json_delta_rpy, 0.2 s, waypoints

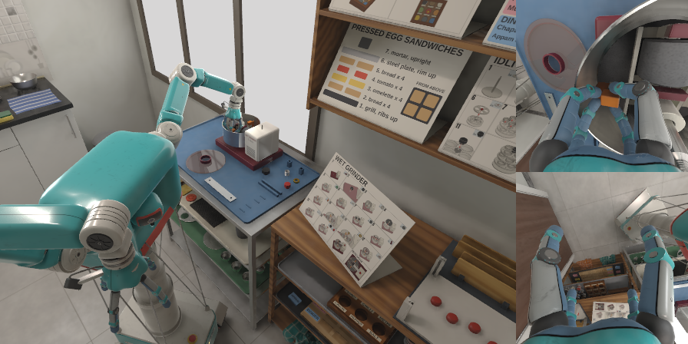R 314 -366 396, 0 0 -100, 0 100 0, 126, tips 0 -73 123, 72 0 123, 0 72 123, -72 0 123. L 139 713 130, -12 -21 -97, -22 96 -18, 21, tips 0 23 121, 11 0 123, 0 -12 123, -25 0 122. Base. Camera 667 -666 1035, -21 75 -63, 96 27 0

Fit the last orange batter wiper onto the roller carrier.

{"right": {"position": {"x": -0.1, "y": 0.0, "z": 0.0}, "index": {"index_x": -0.1, "index_y": 0.0, "index_z": 0.0}, "ring": {"ring_x": 0.1, "ring_y": 0.0, "ring_z": 0.0}}, "left": {"position": {"x": -0.2, "y": 0.0, "z": 0.2}, "thumb": {"thumb_x": 0.0, "thumb_y": 0.8, "thumb_z": 1.0}, "index": {"index_x": 1.3, "index_y": 0.0, "index_z": 0.0}, "middle": {"middle_x": 0.0, "middle_y": 0.7, "middle_z": -0.2}, "ring": {"ring_x": 0.5, "ring_y": 0.0, "ring_z": 0.5}}}
